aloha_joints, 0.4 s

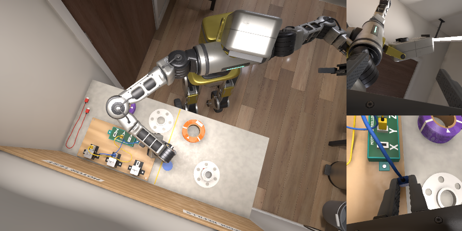R joints 100 68 -127 107 -96 103 146, 285 -436 92, -49 -42 -76, -86 38 34, 16. L joints 135 118 -117 105 2 102 -140, 213 363 413, -11 -97 23, 32 19 93, 110. Torso joints 472. Base. Camera 423 -321 1187, -20 4 -98, 21 98 -1
[2.360, 2.062, -2.045, 1.829, 0.041, 1.773, -2.448, 1.00, 1.741, 1.191, -2.210, 1.865, -1.675, 1.793, 2.554, 0.14, 0.472, 0.000, 0.000, 0.000]

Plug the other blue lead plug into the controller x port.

[2.360, 2.061, -2.045, 1.830, 0.041, 1.772, -2.448, 1.00, 1.798, 1.287, -2.230, 1.946, -1.930, 1.865, 2.770, 0.00, 0.472, 0.000, 0.000, 0.000]
